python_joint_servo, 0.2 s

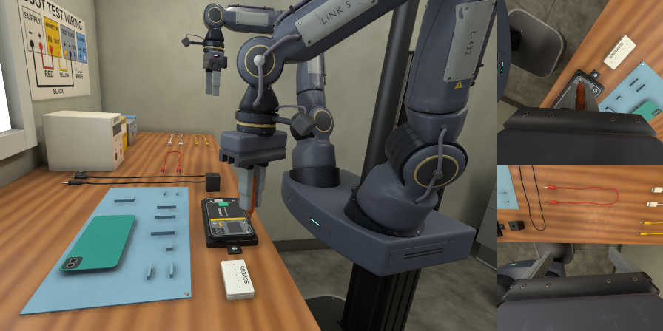R joints -5 -1 -13 91 -20 88 -8, 362 -361 1070, 0 0 -100, 0 -100 0, 110. L joints -23 19 -12 113 -20 55 -41, 394 166 900, 0 0 -100, 91 42 0, 14. Torso joints 437. Camera 550 571 1085, -33 -90 -27, -94 32 7
right.servo_j([-0.089, -0.024, -0.229, 1.584, -0.353, 1.534, -0.136])
right.gripper.move(0.110)
left.servo_j([-0.409, 0.330, -0.206, 1.965, -0.342, 0.959, -0.715])
left.gripper.move(0.014)
torso.move(0.437)

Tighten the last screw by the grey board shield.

left.servo_j([-0.323, 0.323, -0.110, 1.964, -0.370, 0.965, -1.251])
left.gripper.move(0.000)
